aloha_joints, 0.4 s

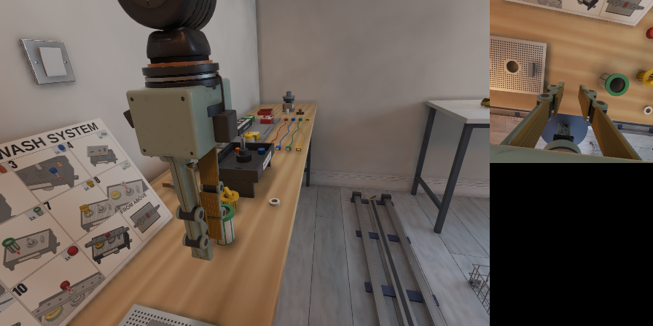R joints -4 24 128 -3 27 6, 598 31 905, 2 -2 -100, 1 -100 2, 36. Torso joints 35. Base. Camera 426 307 1162, 31 -87 -39, -95 -30 -7
[-0.068, 0.417, 2.242, -0.052, 0.464, 0.100, 0.20, 0.035, 0.000, 0.000, 0.000]

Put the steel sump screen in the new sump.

[-0.200, 0.477, 2.180, -0.002, 0.476, 0.174, 0.20, 0.035, 0.000, 0.000, 0.000]
